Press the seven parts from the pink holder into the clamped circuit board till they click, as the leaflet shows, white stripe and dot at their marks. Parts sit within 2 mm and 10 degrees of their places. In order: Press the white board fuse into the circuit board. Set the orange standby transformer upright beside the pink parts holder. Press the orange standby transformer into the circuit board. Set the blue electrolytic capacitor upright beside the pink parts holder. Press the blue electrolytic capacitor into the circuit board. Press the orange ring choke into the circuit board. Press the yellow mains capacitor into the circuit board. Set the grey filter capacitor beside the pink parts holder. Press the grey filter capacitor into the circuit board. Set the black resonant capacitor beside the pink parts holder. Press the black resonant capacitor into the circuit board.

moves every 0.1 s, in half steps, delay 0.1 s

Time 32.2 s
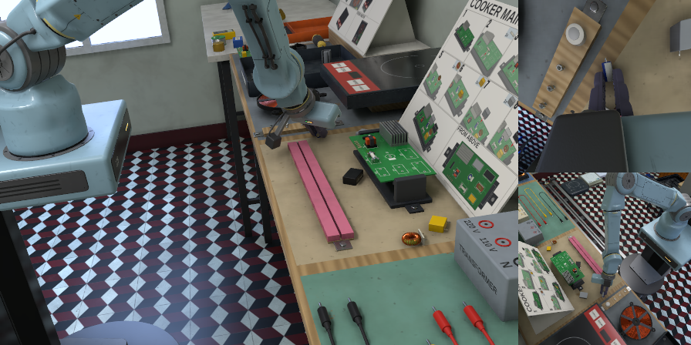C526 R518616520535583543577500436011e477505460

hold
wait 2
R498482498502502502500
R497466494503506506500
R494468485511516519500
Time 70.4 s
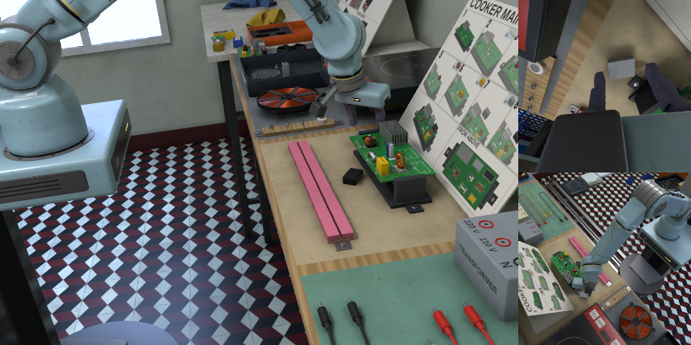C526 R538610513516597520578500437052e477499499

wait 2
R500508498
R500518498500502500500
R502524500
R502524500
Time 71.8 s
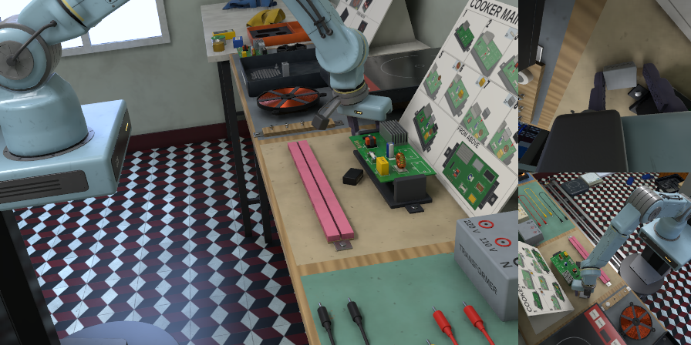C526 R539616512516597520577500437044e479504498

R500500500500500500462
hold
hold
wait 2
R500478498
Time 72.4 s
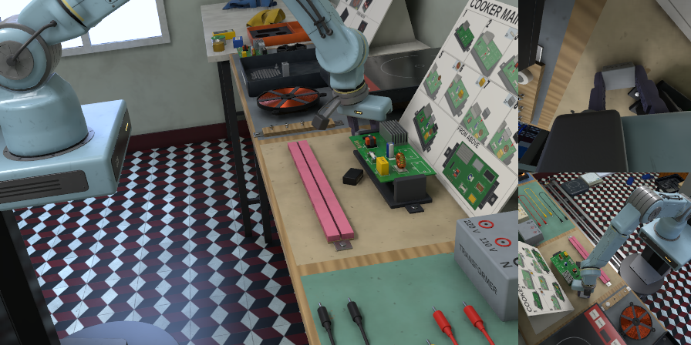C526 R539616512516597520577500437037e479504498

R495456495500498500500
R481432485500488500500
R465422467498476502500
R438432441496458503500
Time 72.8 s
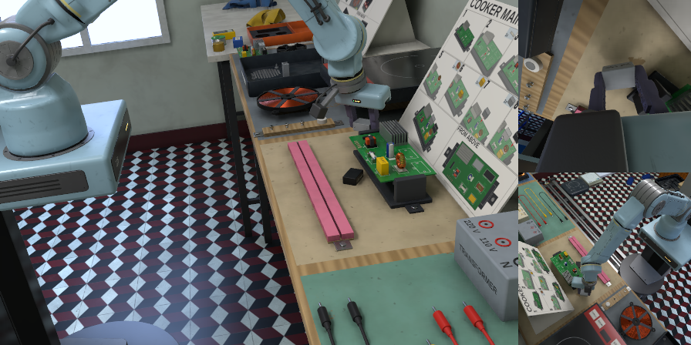C526 R538608511516597520580500439037e476497497

R413458418496442501500
R401484406498432502500
R400502404500432502500
R414528418502442502500e485496415
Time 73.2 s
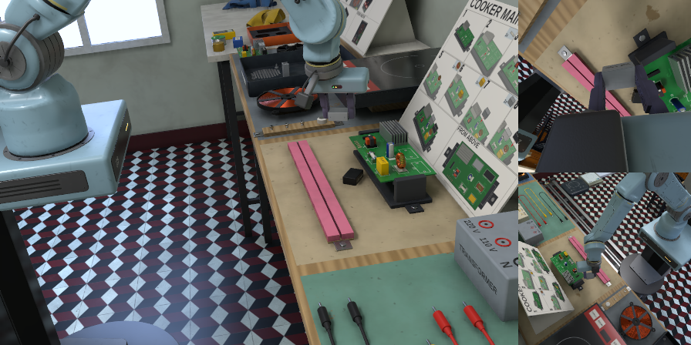C526 R520598496507597522597499474037e467484480

R436546439502454502500
R464552465502472502500
R483546482500488500500
R495526495
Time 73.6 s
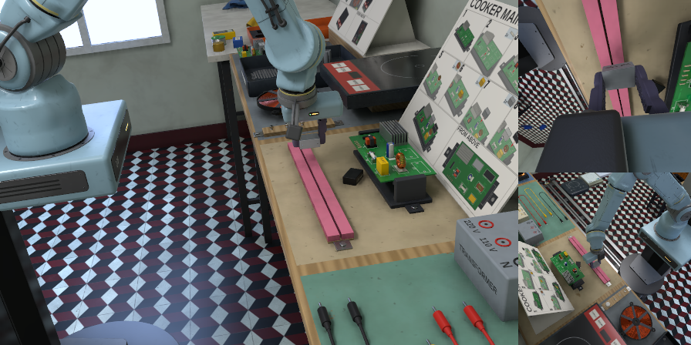C526 R506606483497597525600500509037e466486466

hold
R500500500
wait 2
R498508500
R498516498502498500500
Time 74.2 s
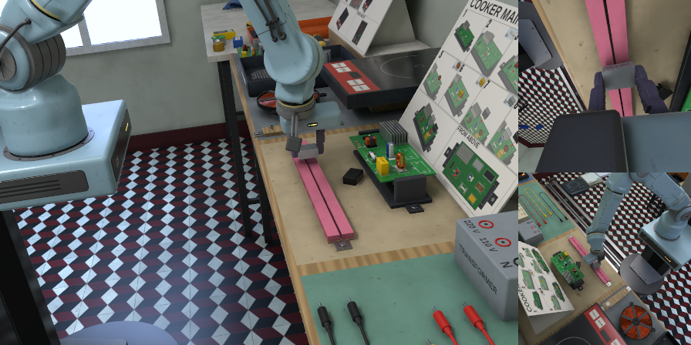C526 R505609482498597524600500510037e468488465

R498518498
R500516498
hold
hold
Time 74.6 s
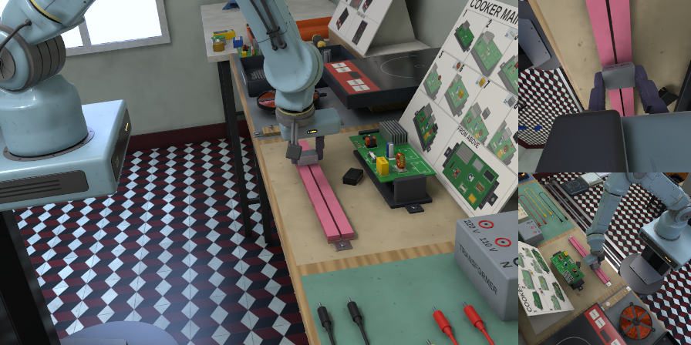C526 R505613482497597525599500511037e469491463

R500502502
hold
R500502500500500500510
R500502500500500500507
hold
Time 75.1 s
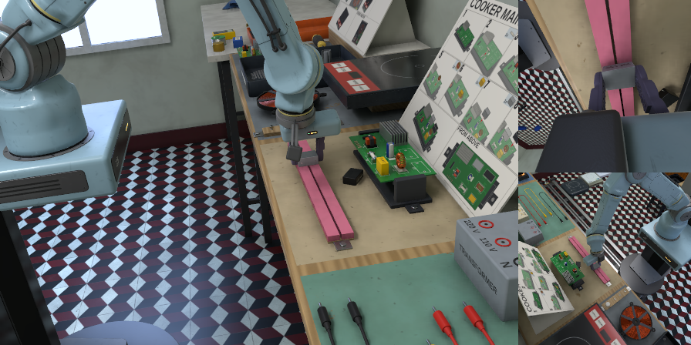C526 R505613482498597525599500511039e469491463

hold
hold
hold
R496496501492500499503
R492494499483500497500
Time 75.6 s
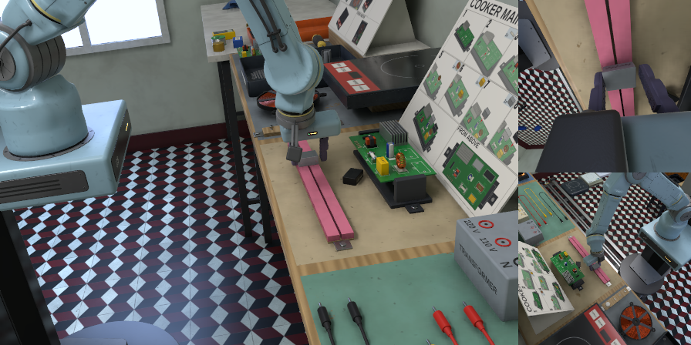C526 R505613482498597524599500511044e469491463

R492494499471500496500
R495498497459500496500e502482615
R500498500455500495500
R500498498455500495500e497500638
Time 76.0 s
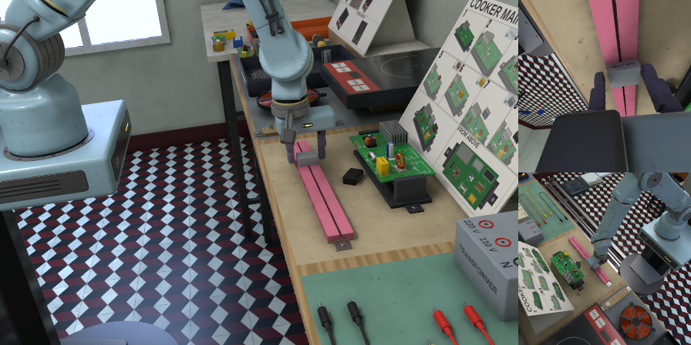C526 R504612481500600501599500511047e470487479

R502496498457500495500
R500498498455500495500e489524641
R500498498453500495500e484538644
R500496498450500493500e479550641
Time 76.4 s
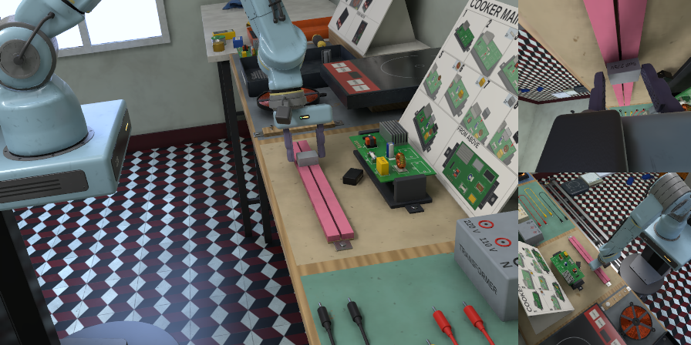C526 R504611481503595469599500510047e469489508

R500496498448500494500
R500496498444500494500
R502496498446500494500
R502496498457500495500
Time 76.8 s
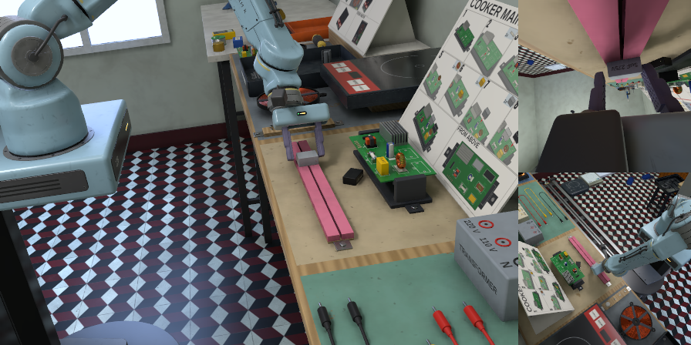C526 R504610480506577436600500510047e464502538

R500498498471500496500
hold
hold
hold
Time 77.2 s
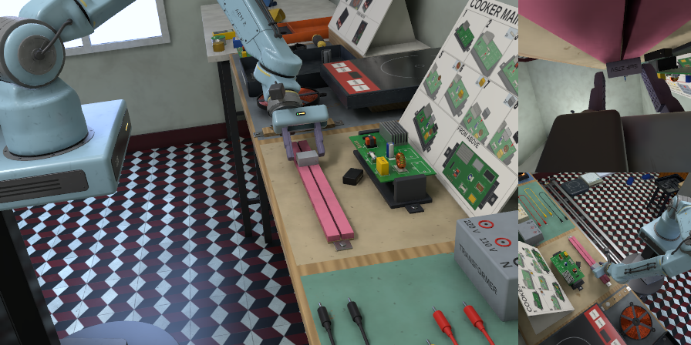C526 R504610480507565424600500509047e459514552

R500500500
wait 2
R504506501498498500500
R509512503498498500460
R509510503500498500460
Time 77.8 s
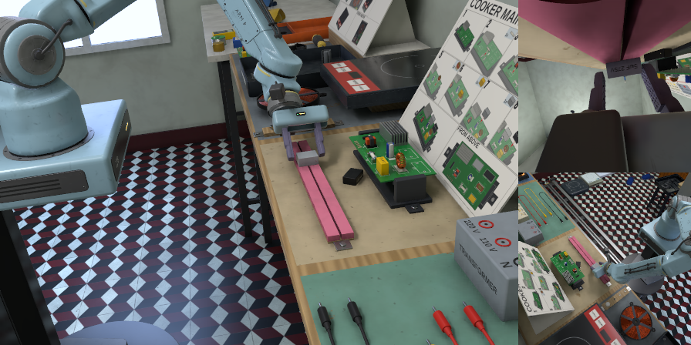C526 R504610480507564424599500510047e459515553

R504502501502498500460
R500500500
hold
R500500500500502500462
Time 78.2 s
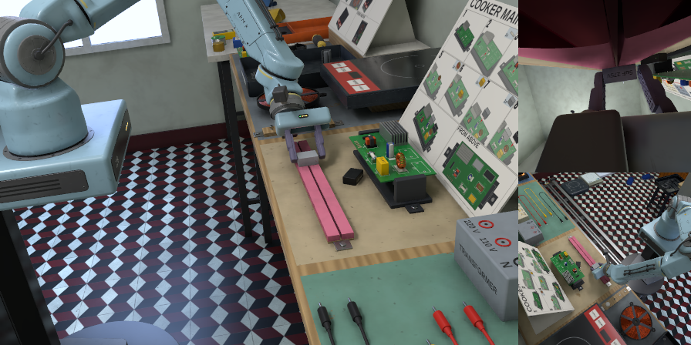C526 R505611481509565424599500511038e460516552

hold
hold
hold
hold
R500482502500500498500
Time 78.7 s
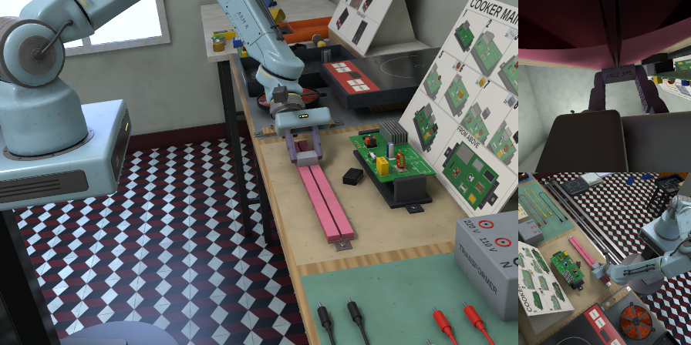C526 R505611481508565424599500510037e460516552

R503460504501502494500
R516442500511508482500
R531434493523516468500
R547446487537526452500
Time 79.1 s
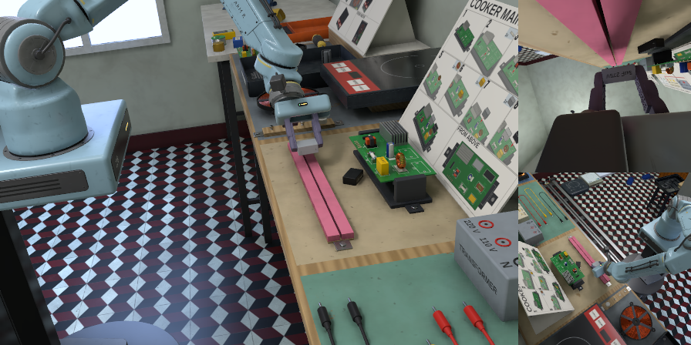C526 R507604481510566426599493508037e458509551

R561466487546532442500
R569484485552538441500
R571494487556540443500
R569498487559540448500
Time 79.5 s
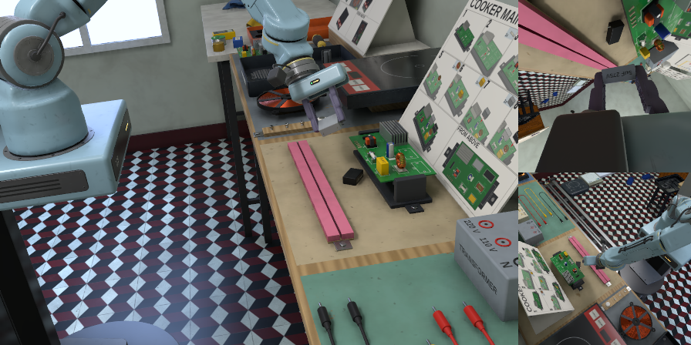C526 R519596478525580445588457478037e460495537

R569500489561542452500
R567498488560540456500
R563498490559538463500
R559496491556534469500
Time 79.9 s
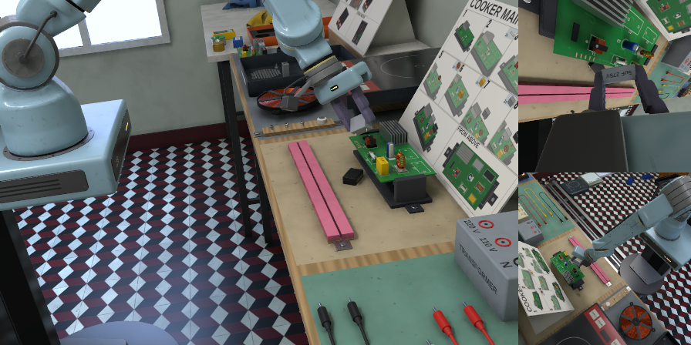C526 R533596475543585470555449434037e466488512

R555494488555532475500
R553492488555530477500e510506367
R551492488554528480500e507516373
R549496492554528482500
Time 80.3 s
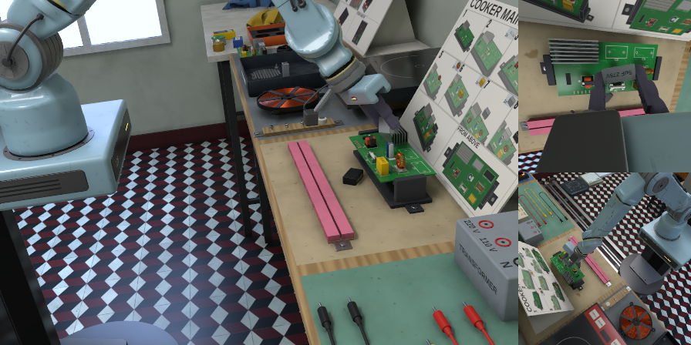C526 R545594472556582491527472408037e469486484

R537506488542520485500
R519520495523510492500
R508520501510504496500
hold
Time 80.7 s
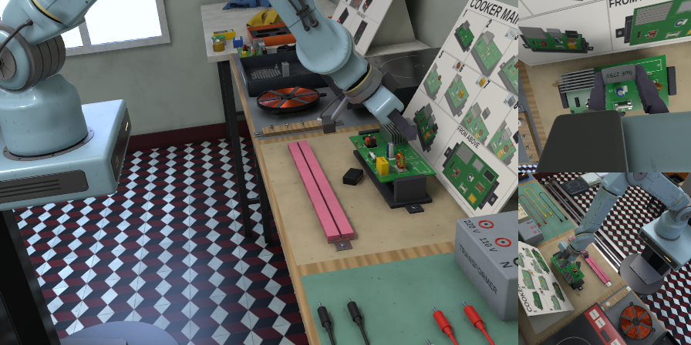C526 R553596470564576506511498401037e470492464

hold
hold
hold
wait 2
R500506500
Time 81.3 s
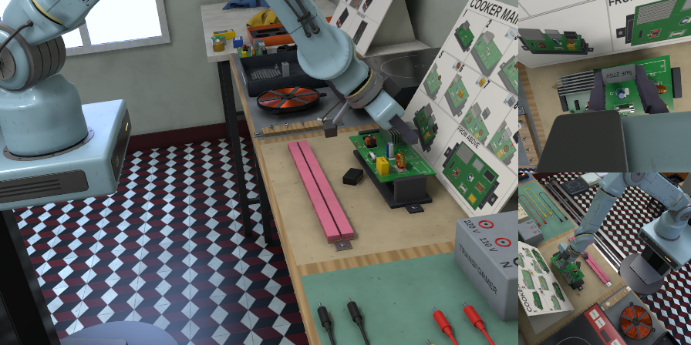C526 R553597470565576506510499401037e471493463

R500510502
R500512502500498500500
R498512502
R498512500
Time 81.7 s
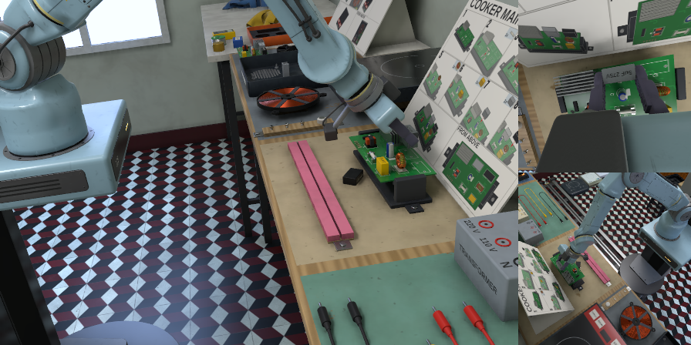C526 R553599470565576507511499401037e472494463

R500512502
R500510500
R500508500
R500506500
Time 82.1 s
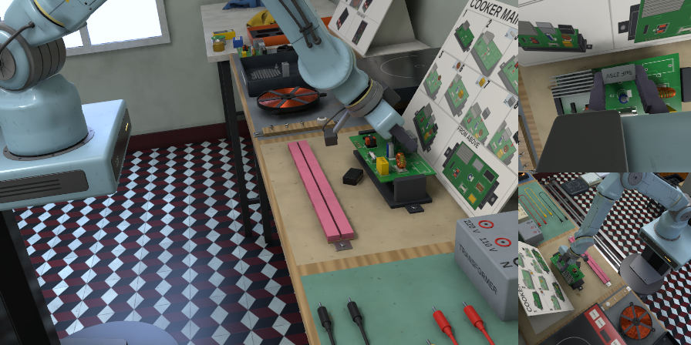C526 R553601470565576507511499401037e473496463

R500506500
R502508498
R501506496
R501504494
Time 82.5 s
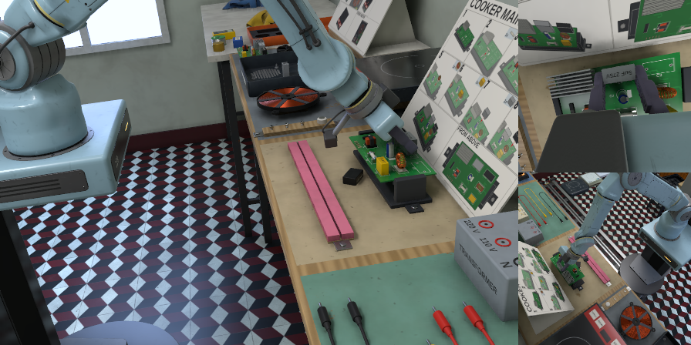C526 R553602470565576507511499401037e473497463

R503506491
hold
hold
R502508498
R500512500
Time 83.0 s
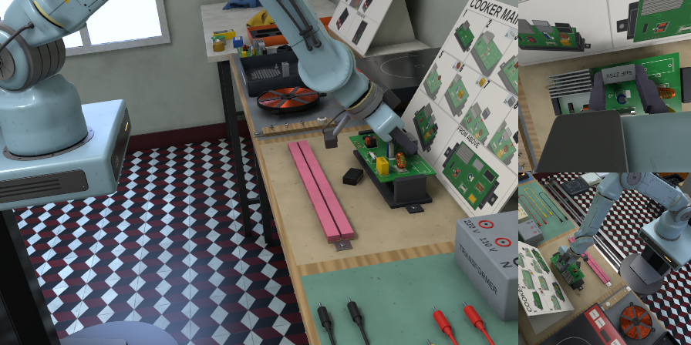C526 R553602470565576507512500401037e473497462

R500516500
R500518500
R502516500
hold
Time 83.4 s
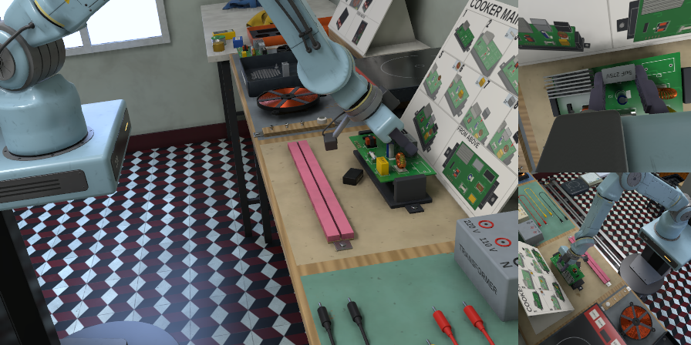C526 R553603470566575507512499401037e473497462

hold
R500506500
R500502500500500502510
R500502500500500502507
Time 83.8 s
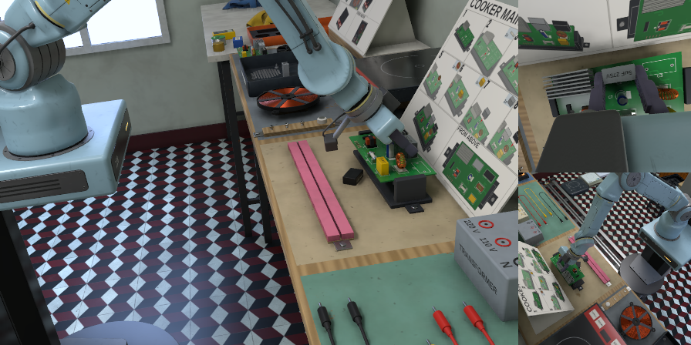C526 R553603470565576507512499401037e473498462

hold
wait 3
R498498502
R494496503
R482490501
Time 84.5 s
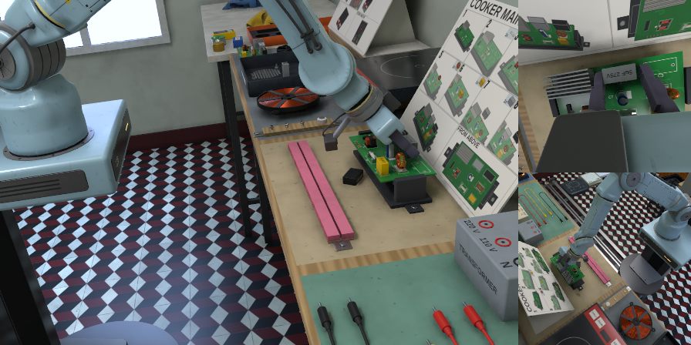C526 R553603470564576507511499401044e473498462

R467482497
R449470496500504502500
R435470498503508504500
R436490508504528512500
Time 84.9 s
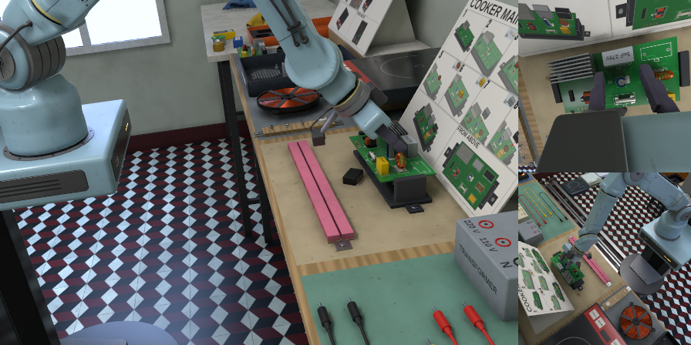C526 R546599470564577506510499401044e470491463

R442512517505548519508
R450522528503556522500
R450522520503556518500
R456530517500552512500
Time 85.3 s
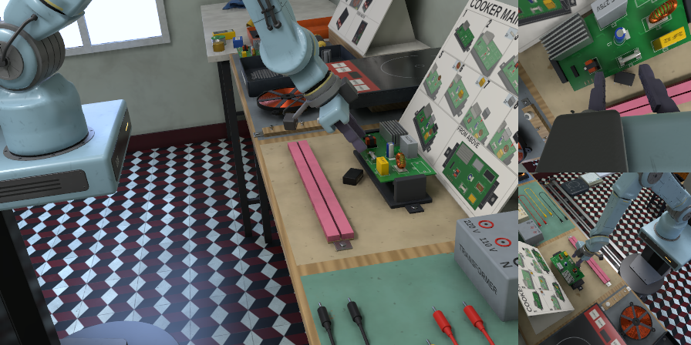C526 R533600473555583491481503402044e468485481

R464542514497546509500
R485542506499530506500
R504536497498514502500
R507522493
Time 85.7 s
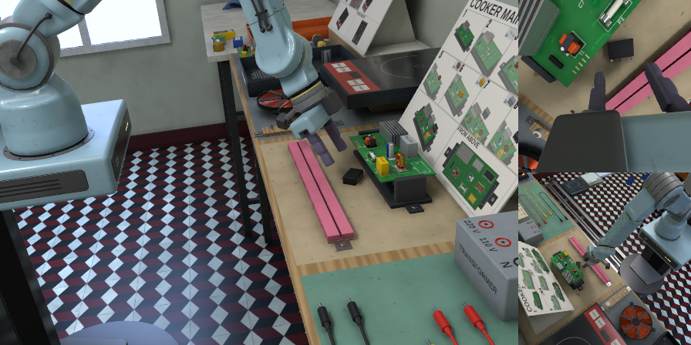C526 R526607476544587476451501413052e471490502

R504510499
hold
hold
hold
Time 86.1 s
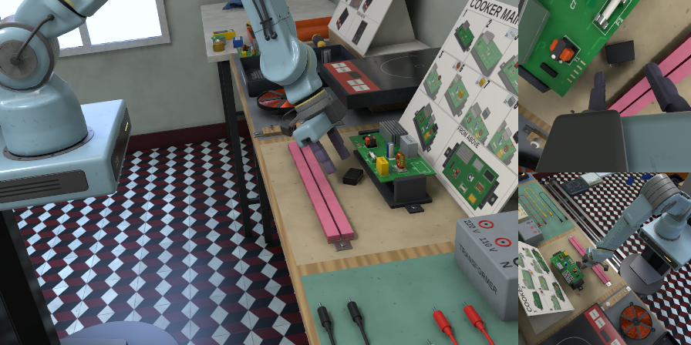C526 R527610475543586474449500414052e472493503

R505506495
R515514490500502500500
R522520484
R524520484
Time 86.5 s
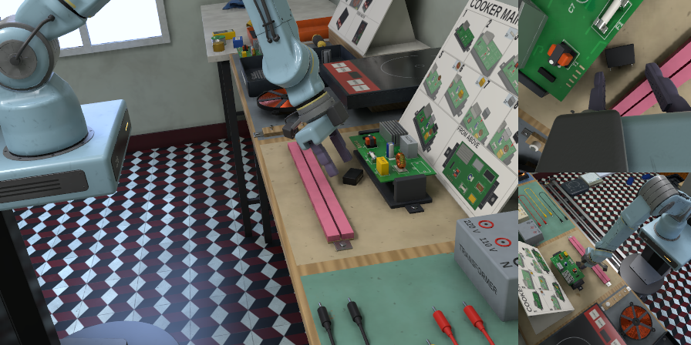C526 R528612474543586474448500414052e474494503

R520518483
R512512486
R505506491
R502502498
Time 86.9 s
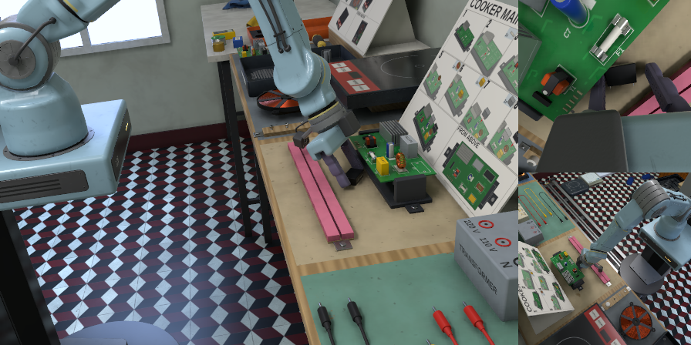C526 R532615470543586474448500415052e477499500

hold
R500500500500500500460
R500500500500500500460
R500500500500500500460
